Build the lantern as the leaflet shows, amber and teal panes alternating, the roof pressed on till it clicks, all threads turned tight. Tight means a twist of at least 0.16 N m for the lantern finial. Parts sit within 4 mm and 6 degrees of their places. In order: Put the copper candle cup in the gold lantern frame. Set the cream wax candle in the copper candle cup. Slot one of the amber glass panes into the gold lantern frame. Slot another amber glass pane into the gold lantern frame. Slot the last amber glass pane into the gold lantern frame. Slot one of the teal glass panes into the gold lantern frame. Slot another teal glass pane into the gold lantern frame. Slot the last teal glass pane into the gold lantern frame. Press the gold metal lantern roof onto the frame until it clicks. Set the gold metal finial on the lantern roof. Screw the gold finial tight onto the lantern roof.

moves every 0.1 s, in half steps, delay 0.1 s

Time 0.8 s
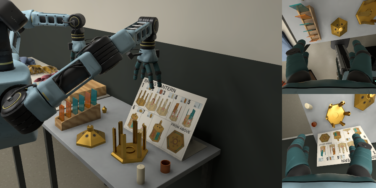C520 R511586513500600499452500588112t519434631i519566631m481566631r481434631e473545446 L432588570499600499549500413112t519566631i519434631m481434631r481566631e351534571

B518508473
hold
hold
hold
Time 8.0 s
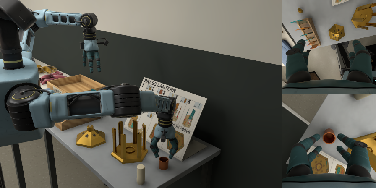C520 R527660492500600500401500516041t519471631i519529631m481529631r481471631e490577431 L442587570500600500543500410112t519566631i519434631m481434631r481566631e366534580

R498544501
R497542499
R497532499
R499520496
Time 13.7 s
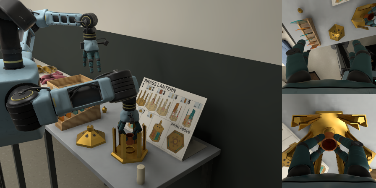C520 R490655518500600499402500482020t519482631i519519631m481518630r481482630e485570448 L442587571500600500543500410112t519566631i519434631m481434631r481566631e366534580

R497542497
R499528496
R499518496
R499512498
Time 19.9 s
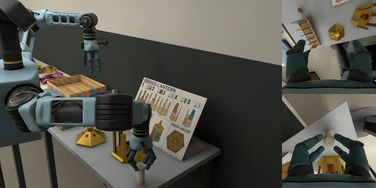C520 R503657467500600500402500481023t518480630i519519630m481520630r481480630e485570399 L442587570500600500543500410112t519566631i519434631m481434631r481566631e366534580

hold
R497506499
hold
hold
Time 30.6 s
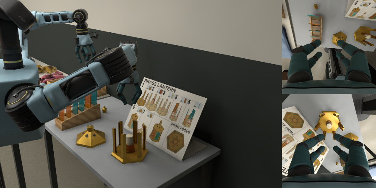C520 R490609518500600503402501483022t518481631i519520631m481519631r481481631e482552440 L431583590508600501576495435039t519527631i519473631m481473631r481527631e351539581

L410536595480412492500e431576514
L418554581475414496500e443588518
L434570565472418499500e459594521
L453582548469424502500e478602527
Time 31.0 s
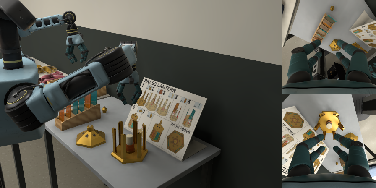C520 R490609518500600503402501483022t518481631i519520631m481519631r481481631e482551440 L417587606515599496596484478039t519527631i519473631m481473631r481527631e339551583

L475590532468432507500e496602531
R499498496 L497592516470440512500e517600536
L516586503476448517500e532590538
L533576493482456521500e547574539
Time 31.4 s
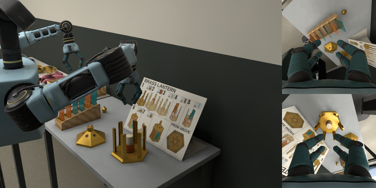C520 R490609518500600503402501483022t518481631i519520631m481519631r481481631e482552440 L411601612518597484597485520039t519527631i519473631m481473631r481527631e336567587

L544562487488462525500e559554537
L550548485495466527500e566538532
L548534485501470527500e567524528
L545522489509472525500e565516524
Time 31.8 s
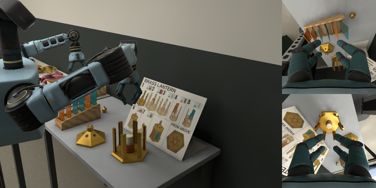C520 R490609518500600503401501483022t518481631i519520631m481519631r481481631e482552440 L418613611509597479590502544039t519527631i519473631m481473631r481527631e346578594

Re499498504 L538512493512476523500e559500518
Re499502504 L532504495516478522500e551490514
L525494500517480519500e546482509
L520490504519482517500e536482506
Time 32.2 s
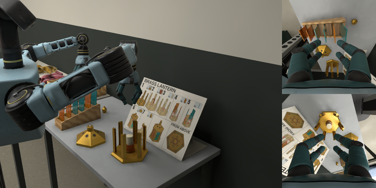C520 R490609518500600502402501483022t518481631i519520631m481519631r481481631e482551440 L424616611498599484582510556039t519527631i519473631m481473631r481527631e355578596

L512490504515486512500e527482503
L507492502512490509500
L503494501508494504500
hold
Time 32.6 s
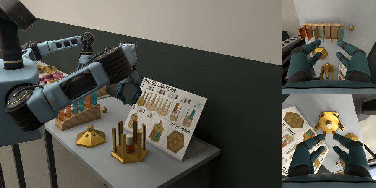C520 R490609518500600502402501483022t518481631i519520631m481519631r481481631e482551440 L426615612492599491577511563039t519527631i519473631m481473631r481527631e358576597

hold
hold
R502500487 L501510496t500494500i500506500m500506500r500494500
R505500473500498500500 L501526497t500488500i500512500m500512500r500488500
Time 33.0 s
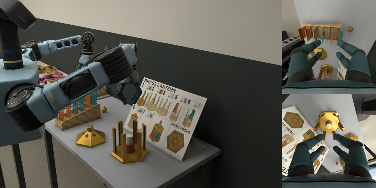C520 R490609518500600502402501483022t518481631i519520631m481519631r481481631e482551440 L427614612492599493576511564036t519526631i519474631m481473631r481526631e358575597

R513500445 L502550499t500498499i500503499m500503499r500497499
R520498417500498500500 L502564499t500494498i500510497m500510497r500490497
R528498385498496501500 L502562499t500498499i500503499m500503499r500497499
R534498361498496501500 L501548497t500493499i500510498m500510498r500490498
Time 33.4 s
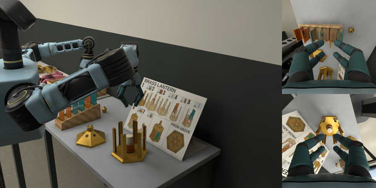C520 R493609507501600503402501481022t518481631i519520631m481519631r481481631e484551429 L427623612492599493576511564019t519518630i519483630m481483630r481517630e358577597

R537498345498494501500 L499530498t500490497i500514495m500514495r500486495
R537500339e487514360 L499518496t500499501i500500501m500500501r500500501
R538500336496494501500 L499510496t500501501i500500501m500500501r500500501
R536500337 Lt500497500i500505499m500505499r500495499
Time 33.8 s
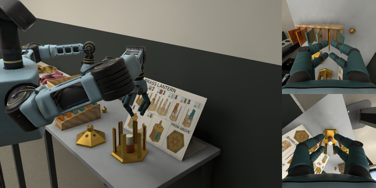C520 R499609486501600503402501479022t518481631i519520631m481519631r481481631e484553412 L427627612492599493576511564007t519513629i519490628m481490628r481510628e358577597

R536500341496494501500 L497502499t500500501i500500501m500500501r500500501
R533500351496494501500 Lt500502501i500495502m500495502r500505502
R529500369
R524500392 Lt500502501
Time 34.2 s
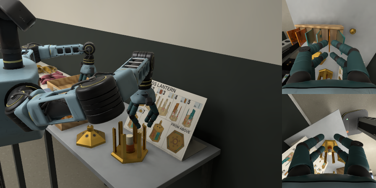C520 R505609459500600502403501476022t518481631i519520631m481519631r481481631e477560387 L427628612492599493576511564011t519514630i519487630m481487630r481513630e357578597

R519500421496498499500
R511500447
R507500470
hold
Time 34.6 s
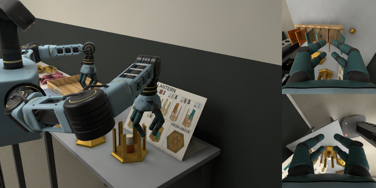C520 R508609449500600501403500475022t518481631i519520631m481519631r481481631e473563381 L427628612492599493576511564013t519515631i519485631m481485631r481515631e357578597

hold
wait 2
L499508498
L499518496
L499530496
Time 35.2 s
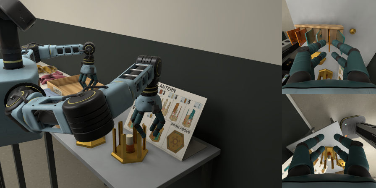C520 R508609448500600500403500475022t518481631i519520631m481519631r481481631e473563381 L427628612492599493576511564013t519515631i519485631m481485631r481515631e357578597

L498538494
L496536495
L497530497
L497518497
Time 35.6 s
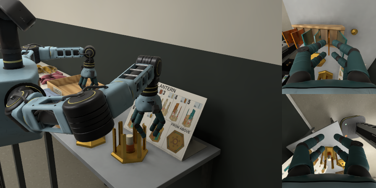C520 R508609448500600500403500475022t518481631i519520631m481519631r481481631e473563381 L427634612492599493576511564013t519515631i519485631m481485631r481515631e357578597

hold
hold
hold
hold
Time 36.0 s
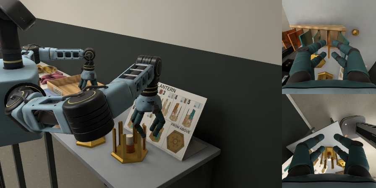C520 R508609448500600500403500475022t518481631i519520631m481519631r481481631e473563381 L427636612492599493576511564013t519515631i519485631m481485631r481515631e357579597

Lt500495500i500504500m500504500r500496500
hold
Lt500495500i500505500m500504500r500495500
Lt500495500i500505500m500504500r500495500
Lt500495500i500505500m500504500r500495500
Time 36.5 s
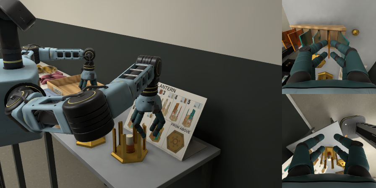C520 R508609448500600500403500475022t518481631i519520631m481519631r481481631e473563381 L427636612492599493576511564004t519510631i519490631m481489631r481510631e357579597

L499496498t500495500i500505500m500504500r500495500
L500486500t500498499i500502499m500501499r500499499
L500474500t500494496i500509495m500508496r500492496
L503452501t500489494i500517491m500515492r500485492
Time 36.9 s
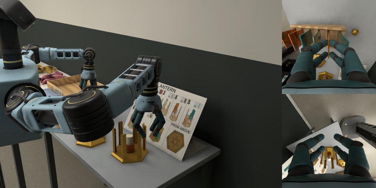C520 R508609448500600500403500475022t518481631i519520631m481519631r481481631e473563381 L427635612492599493576511564000t519507632i519491632m481491631r481508631e357579597

L505430502t500487493i500520489m500519490r500482490
L508406504i500519490m500518491r500483491
L511388500
L517376488
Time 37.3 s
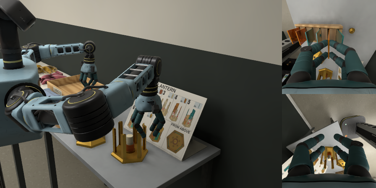C520 R508609448500600500403500475022t518481631i519520631m481519631r481481631e473563381 L428624613492599493576510564000t519506630i519492631m481492630r481507630e358577597

L526372470e543462502
L535386443
L545408417502500499500
L554440388
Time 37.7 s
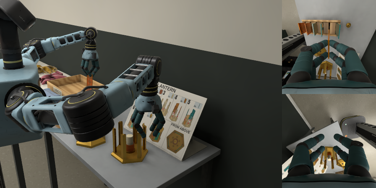C520 R508609449500600500403500475022t518481631i519520631m481519631r481481631e473563381 L434604606492600494576510564000t519506630i519492631m481492630r481507630e365571598

L561470364503500497500
L564494350
L564508344501500496500e569472491
Re498492501 L564514342501500496500e580472487
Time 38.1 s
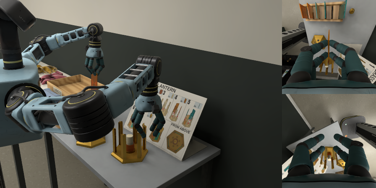C520 R508609448500600500403500475022t518481631i519520631m481519631r481481631e473563381 L443600587494600496576508564000t519506630i519492631m481492630r481507630e372568597

L564516342501500496500
L564516342501500496500
L564518342501500496500
L566518342501500496500
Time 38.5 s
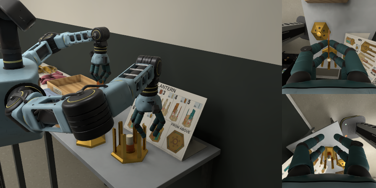C520 R508609448500600500403500475022t518481631i519520631m481519631r481481631e473563381 L454602563495600498576505564000t519506630i519492631m481492630r481507630e386564595

L565518340501500496500e615476441
L565518340501500496500e615476428
L564518342500500494500
L561516347
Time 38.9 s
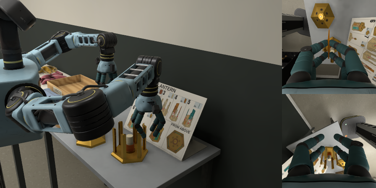C520 R508609448500600500403500475022t518481631i519520631m481519631r481481631e473563381 L465605538496600499576503564000t519506630i519492631m481492630r481507630e404560587

L558516357500500494500
L550514375
L542512394
L529510424499500496500
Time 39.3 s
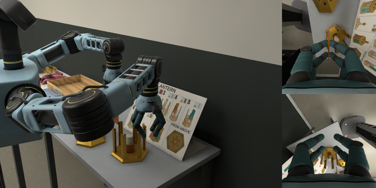C520 R509609448500600500403500475022t518481631i519520631m481519631r481481631e473563381 L475608517498600500576501564000t519506630i519492631m481492630r481507630e420558572

L518508449
L509506471
R496498501 L504506488
L499506496
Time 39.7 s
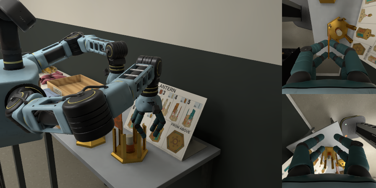C520 R508609448500600500403500475022t518481631i519520631m481519631r481481631e473563381 L478609508499600500576501564000t519506630i519492631m481492630r481507630e426558564

hold
hold
L498500501t500489495i500520489
hold
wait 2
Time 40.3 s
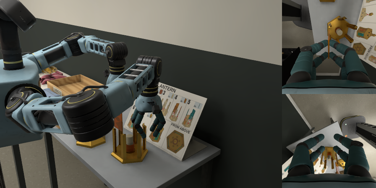C520 R509609448500600500403500475022t518481631i519520631m481519631r481481631e473563381 L479610508500600500576500564000t519506631i519492631m481492630r481507630e427558564

hold
hold
L495498504
L496500506
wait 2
L496498501
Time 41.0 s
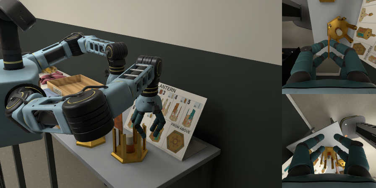C520 R508609448500600500403500475022t518481631i519520631m481519631r481481631e473563381 L478610508500600500576500564000t519506631i519492631m481492630r481507630e426558565

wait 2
L496502501
L496506501500502500500
L497512503
L496514501
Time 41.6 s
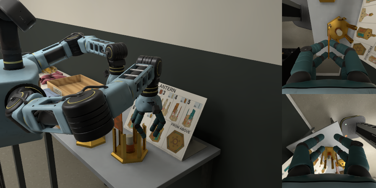C520 R508609448500600500403500475022t518481631i519520631m481519631r481481631e473563381 L478610508500600500577500564000t519506631i519492631m481492630r481507630e426558565

L496516501
L496516501
L496514501
L496512501
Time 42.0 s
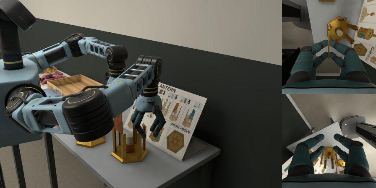C520 R509609448500600500403500475022t518481631i519520631m481519631r481481631e473563381 L478613508499600500577500564000t519506631i519492631m481492630r481507630e426559565

L496508501
hold
hold
hold
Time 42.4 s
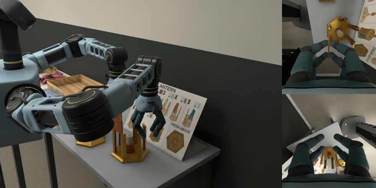C520 R509609448500600500403500475022t518481631i519520631m481519631r481481631e473563381 L478615508499600500577501564000t519506631i519492631m481492630r481507630e427560565

L498510501
L498522501
L498544501
L498562501
L496580501
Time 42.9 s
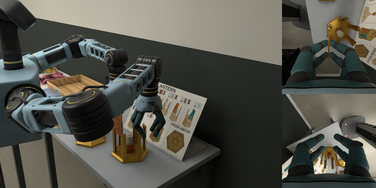C520 R508609448500600500403500475022t518481631i519520631m481519631r481481631e473563381 L478618508500600500577500564000t519506631i519492631m481492630r481507630e427562565

L496592501
L496594501
L496588501
L496572501
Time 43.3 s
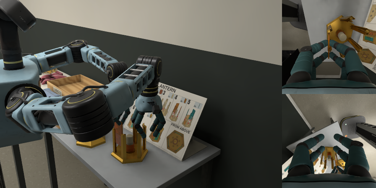C520 R509609448500600500403500475022t518481631i519520631m481519631r481481631e473563381 L478631508499600500577501564000t519506631i519492631m481492630r481507630e428568566

L496554501
L496536501
L498522501
L496512501
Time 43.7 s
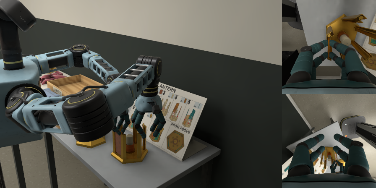C520 R509609448500600500403500475022t518481631i519520631m481519631r481481631e473563381 L478642508499600500577501564000t519506631i519492631m481492630r481507630e429572566

hold
hold
hold
L498500501
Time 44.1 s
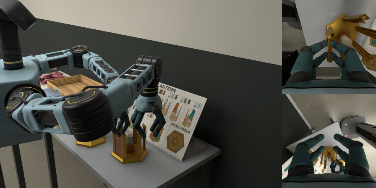C520 R508609448500600500403500475022t518481631i519520631m481519631r481481631e473563381 L478643508499600500577501564000t519506631i519492631m481492630r481507630e429573566

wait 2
Lt500494498i500510495m500509496r500491496
Lt500501500i500501500m500501500r500501500
Lt500502500i500498500m500498500r500502500
L496498501t500504500i500496500m500496500r500504500
L496488501t500506500i500494500m500493500r500506500
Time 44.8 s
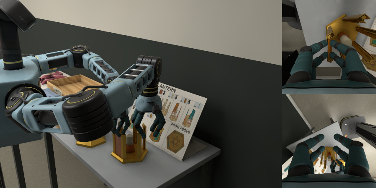C520 R508609448500600500403500475022t518481631i519520631m481519631r481481631e473563381 L478643508499600500577501564002t519509631i519490631m481490631r481509631e430573566

L496474501t500506500i500493500m500493500r500506500
L495460504i500497500m500497500
L491452510
L476452528e478472527
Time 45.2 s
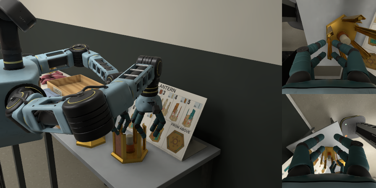C520 R509609448500600500403500475022t518481631i519520631m481519631r481481631e473563381 L478639509500600500577500564014t519515631i519485631m481485631r481515631e429572566

L456460551498500501500e460476550
L431472581e434480578
L410482606497500503500e407488598
L394490622498500505500
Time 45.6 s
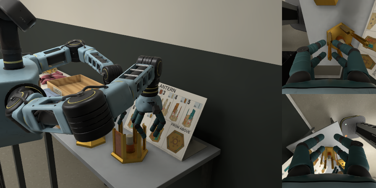C520 R509609448500600500403500475022t518481631i519520631m481519631r481481631e473563381 L471633517500600499577501564014t519515631i519485631m481485631r481515631e423568573

L386496629
L384500629498500507500
L384502629498500507500
L384502629498500507500
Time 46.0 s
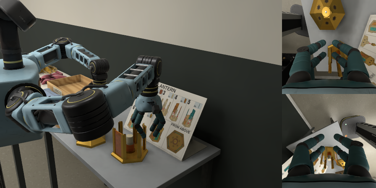C520 R508609448500600500403500475022t518481631i519520631m481519631r481481631e473563380 L454632537498600497577503564014t519515631i519485631m481485631r481515631e403568589

L385502631498500507500
L383502632
L383502632498500507500
L382502630
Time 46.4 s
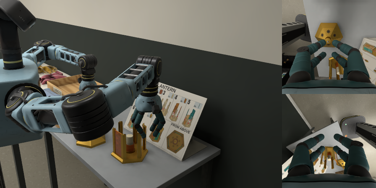C520 R508609448500600500403500475022t518481631i519520631m481519631r481481631e473563381 L436633557496600496577506564014t519515631i519485631m481485631r481515631e375573598

L384502629498500507500
L387502626
L393502620500500506500
L405502603e406534454
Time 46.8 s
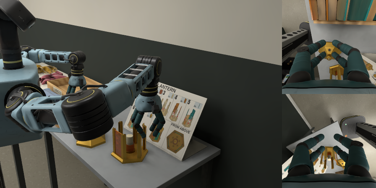C520 R508609448500600500403500475022t518481631i519520631m481519631r481481631e473563381 L418633577495600494577508564014t519515631i519485631m481485631r481515631e348580594

L420502587499498504500e434532462
L441500563
L460500544
L476502523501500504500
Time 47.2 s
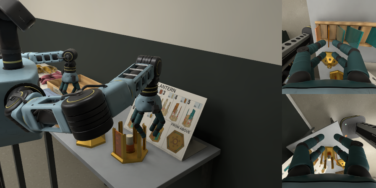C520 R508609448500600500403500475022t518481631i519520631m481519631r481481631e473563381 L406633591493599493576510564014t519515631i519485631m481485631r481515631e335585587

L489506510
L494506502
hold
hold
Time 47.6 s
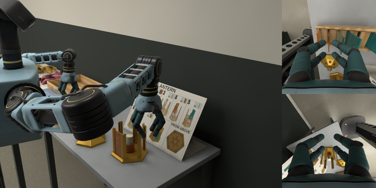C520 R508609448500600500403500475022t518481631i519520631m481519631r481481631e473563381 L404634593492599493576511564014t519515631i519485631m481485631r481515631e333586586

hold
hold
hold
L499500498
L501500496
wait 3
